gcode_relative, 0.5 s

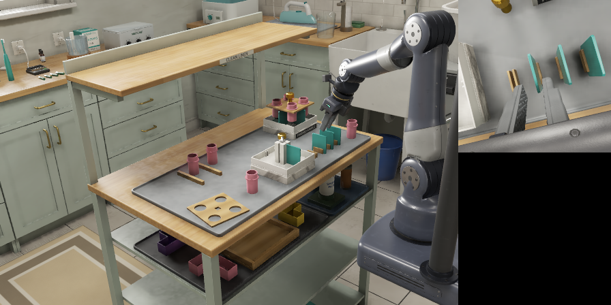R 478 -155 114, 41 1 -91, 3 -100 0, 22. Base. Camera -414 1158 761, 65 -63 -42, -71 -70 -5

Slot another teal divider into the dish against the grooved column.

G91 G1 X18.7 Y0.2 Z-41.2
